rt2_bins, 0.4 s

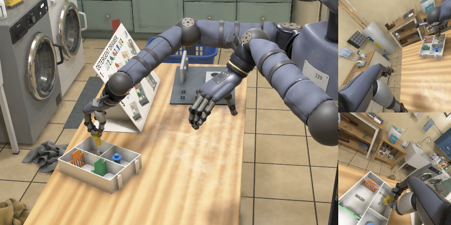R 717 -308 998, 0 0 -100, 62 -79 0, 5, tips 15 36 124, 24 57 126, 7 55 125, -10 43 56, -22 42 51. L 467 65 1202, 0 0 -100, -100 0 0, 96, tips 15 12 123, 21 -106 124, 4 -106 125, -13 -107 122, -28 -104 102. Base. Camera 946 1132 1909, -27 -82 -51, -94 34 -4

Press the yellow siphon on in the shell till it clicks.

0 128 129 124 128 128 128 255 128 128 128 128 128 128 128 129 128 128 128 128 128 128 128 128 128 128 128 128 128 0 128 128 128 128 128 128 128 128 128 128 128 128 128 128 128 128 128 128
